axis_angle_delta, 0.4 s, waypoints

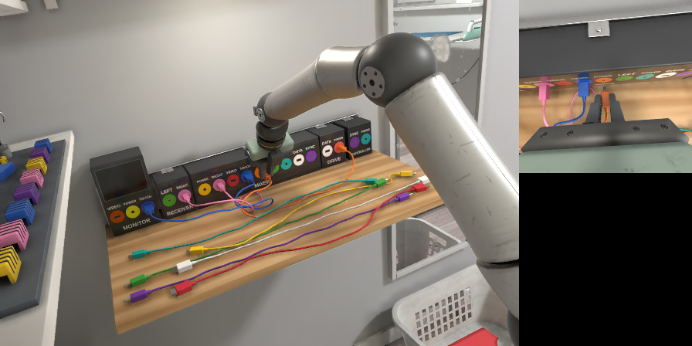R 713 -126 66, 48 -17 -86, -33 -95 0, 14. Base. Camera -17 473 482, 72 -57 -40, -66 -73 -15

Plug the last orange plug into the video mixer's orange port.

position: 2.0 -0.6 0.0; rotation: -0.32 -0.95 0.03 0.5; gripper: 0.0
base: 0.0 0.0 0.0
